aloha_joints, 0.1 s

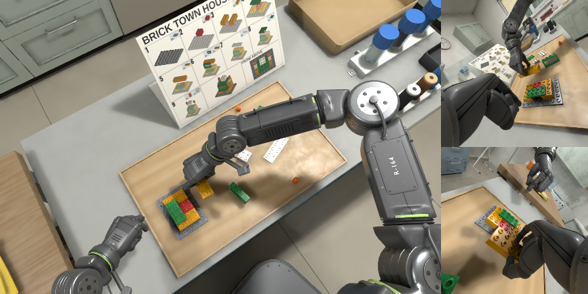R joints 99 45 -114 99 113 -38 -32, 519 -109 908, 0 0 -100, 31 95 0, 17, tips 14 19 91, 15 58 92, 5 38 53, -8 34 48, -18 34 43. L joints 87 50 -96 100 123 -35 -40, 521 77 956, 3 -32 -95, -32 89 -31, 0, tips 17 -37 67, 15 -40 104, 5 -37 62, -8 -34 55, -19 -32 50. Torso joints 690. Base. Camera 323 29 1733, 25 -28 -93, -73 -68 1
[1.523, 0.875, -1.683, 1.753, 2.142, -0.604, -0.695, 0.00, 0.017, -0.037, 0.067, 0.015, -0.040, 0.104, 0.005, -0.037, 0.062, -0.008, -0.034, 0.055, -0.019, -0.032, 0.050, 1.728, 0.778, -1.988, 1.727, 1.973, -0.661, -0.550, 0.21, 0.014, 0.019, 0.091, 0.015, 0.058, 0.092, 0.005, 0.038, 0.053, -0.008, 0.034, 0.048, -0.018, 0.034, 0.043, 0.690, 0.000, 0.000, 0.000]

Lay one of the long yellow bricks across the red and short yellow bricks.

[1.528, 0.973, -1.628, 1.715, 2.244, -0.734, -0.817, 0.00, 0.017, -0.037, 0.068, 0.015, -0.040, 0.105, 0.005, -0.037, 0.062, -0.008, -0.034, 0.055, -0.019, -0.032, 0.050, 1.757, 0.644, -1.983, 1.735, 1.955, -0.644, -0.456, 0.02, 0.015, 0.026, 0.088, 0.016, 0.049, 0.088, 0.005, 0.038, 0.053, -0.008, 0.034, 0.048, -0.018, 0.034, 0.043, 0.687, 0.000, 0.000, 0.000]
